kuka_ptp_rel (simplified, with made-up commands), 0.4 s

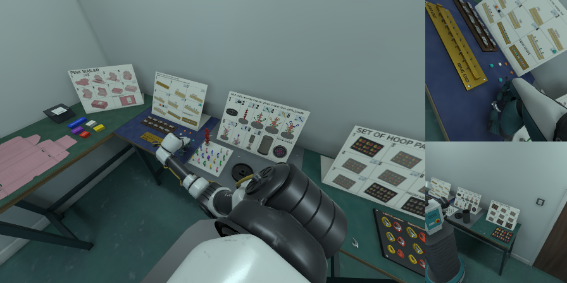R joints 23 4 73 -28 -75 50, 530 -349 -4, -8 -7 -99, 64 -77 0, 13, tips 18 27 106, 18 66 107, 6 43 69, -9 41 62, -21 40 56. Torso joints 412. Base. Head -48 47. Camera 48 -63 664, 45 -51 -74, -75 -66 1

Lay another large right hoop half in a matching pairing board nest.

PTP_REL {A1 0.11, A2 0.04, A3 0.72, A4 0.15, A5 -0.72, A6 -0.42}
GRIP(7.5)
SET_thumb({thumb_x 0.0, thumb_y 4.5, thumb_z -0.9})
SET_index({index_x -0.5, index_y -4.2, index_z -0.7})
SET_middle({middle_x 0.0, middle_y 0.0, middle_z 5.1})
SET_ring({ring_x -0.9, ring_y -1.1, ring_z 4.3})
SET_little({little_x -0.7, little_y -1.2, little_z 3.9})
